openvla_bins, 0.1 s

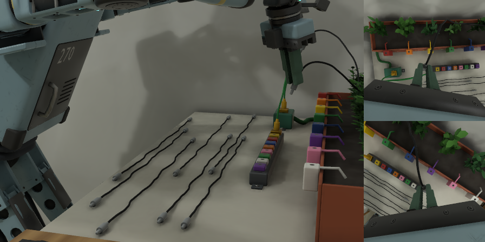R 232 -89 1066, 22 91 34, 48 20 -85, 10. L 332 -221 1419, 29 96 4, -53 20 -82, 10. Base. Camera 386, 0 -98 -22

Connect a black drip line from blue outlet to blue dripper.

136 125 135 133 140 118 0 124 141 115 123 115 113 0 128 128 128
